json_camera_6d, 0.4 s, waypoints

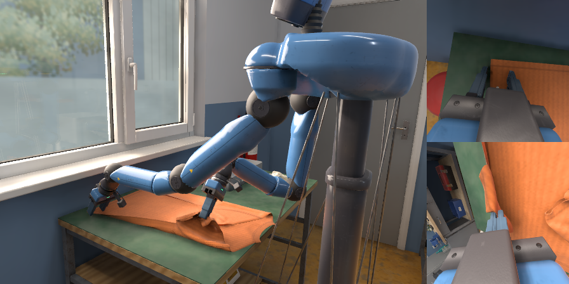R -32 262 1076, -39 87 -30, 34 43 83, 3. L -481 278 1241, -49 72 48, 58 -14 80, 45. Base. Camera 546, 2 -98 -20
{"right": {"position": [-0.032, 0.262, 1.076], "rotation": [-0.856, -0.223, 0.467, 0.342, 0.435, 0.833], "gripper": 0.003}, "left": {"position": [-0.481, 0.278, 1.241], "rotation": [-0.652, -0.674, 0.348, 0.577, -0.143, 0.804], "gripper": 0.045}, "base": [0.000, 0.000, 0.000]}

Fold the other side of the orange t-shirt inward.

{"right": {"position": [-0.032, 0.263, 1.076], "rotation": [-0.856, -0.221, 0.467, 0.342, 0.436, 0.833], "gripper": 0.000}, "left": {"position": [-0.481, 0.279, 1.243], "rotation": [-0.657, -0.668, 0.350, 0.578, -0.149, 0.803], "gripper": 0.005}, "base": [0.000, 0.000, 0.000]}
